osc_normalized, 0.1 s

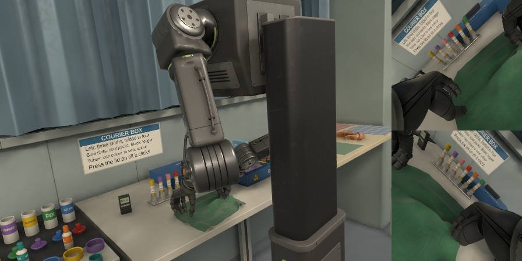R 275 -90 12, 3 1 -100, 100 0 3, 0, tips 15 37 101, 17 50 105, 3 49 104, -11 46 102, -23 47 92. L 275 91 24, 2 0 -100, -100 3 -2, 25, tips 12 -21 104, 18 -58 105, 3 -58 105, -11 -59 102, -23 -60 92. Base. Camera -464 632 473, 76 -63 -19, -65 -75 -10

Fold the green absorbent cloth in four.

[0.000, 0.000, 0.000, 0.000, 0.000, 0.000, 1.00, 0.000, 0.000, 0.000, 0.000, 0.000, 0.000, 0.000, 0.000, 0.000, 0.000, 0.000, 0.000, 0.000, 0.000, 0.000, 0.000, 0.000, 0.000, 0.000, 0.000, 0.000, 0.18, 0.000, 0.012, 0.000, 0.000, 0.000, 0.000, 0.000, -0.010, 0.000, 0.000, -0.006, 0.000, 0.000, -0.011, 0.000, 0.000, 0.000, 0.000]
